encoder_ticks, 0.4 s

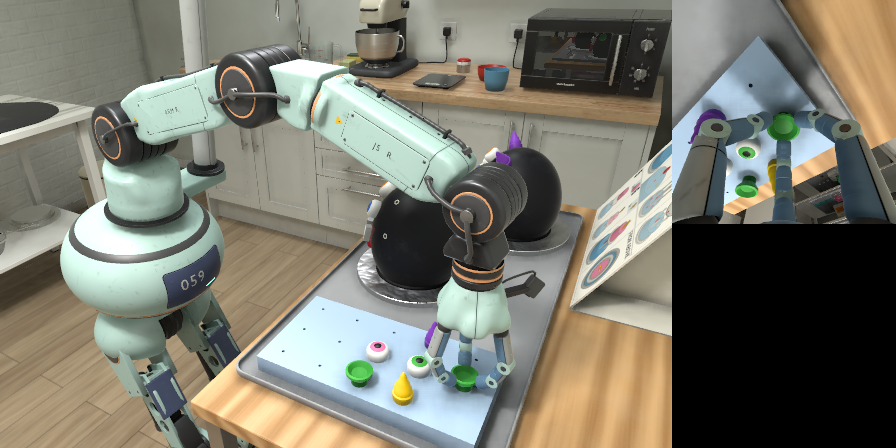R joints 4 59 46 0 68 62, 670 -51 59, 0 -1 -100, 40 -92 1, 29, tips 0 -23 145, 19 10 146, -20 11 146. Torso joints 292. Base. Camera 826 -562 561, -51 72 -47, 83 56 -4
2094,2714,2573,2044,2827,2758,29,0,-23,145,19,10,146,-20,11,146,292,0,0,2048

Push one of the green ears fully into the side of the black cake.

2089,2695,2563,2037,2857,2765,14,0,5,130,-15,-8,121,15,-9,120,292,0,0,2048
